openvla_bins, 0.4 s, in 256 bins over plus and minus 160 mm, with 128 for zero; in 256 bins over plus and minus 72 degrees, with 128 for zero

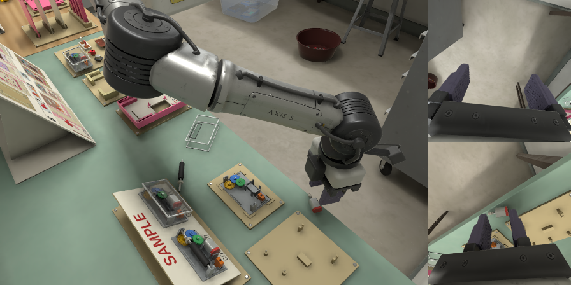R 213 89 614, 2 69 73, 23 70 -67, 33. L 608 -280 679, 3 69 72, -79 47 -41, 94. Camera 571, -3 -69 -72

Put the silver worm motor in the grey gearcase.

130 133 133 128 127 126 89 128 128 128 128 128 128 255
